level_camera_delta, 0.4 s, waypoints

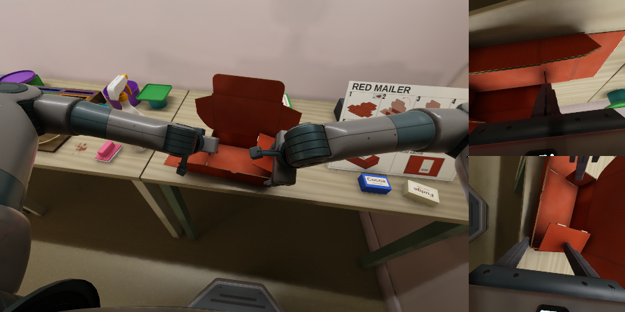R 114 489 371, -8 88 47, 14 -46 88, 92. L -93 519 503, 15 73 66, -98 0 22, 2. Base. Camera 1348, 0 76 65, 100 0 0

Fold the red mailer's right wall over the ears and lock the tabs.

R472510524480504492484 L499520500501500500499 B500500500
